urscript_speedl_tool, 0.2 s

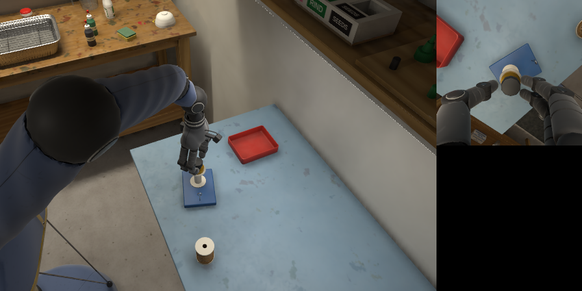R -63 883 729, 0 100 1, -46 1 -89, 44, tips 0 -34 177, 15 32 178, -15 33 178. Base. Camera 1017, 1 74 67, 100 -1 0

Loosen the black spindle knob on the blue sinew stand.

speedl(in_tool([0.002, 0.003, -0.001, -0.01, -0.01, 1.95]), a=5)
rq_move(181)
set_thumb([0.000, 0.000, 0.000])
set_index([0.000, 0.000, 0.000])
set_middle([0.000, 0.000, 0.000])
set_base([0.000, 0.000, 0.00])
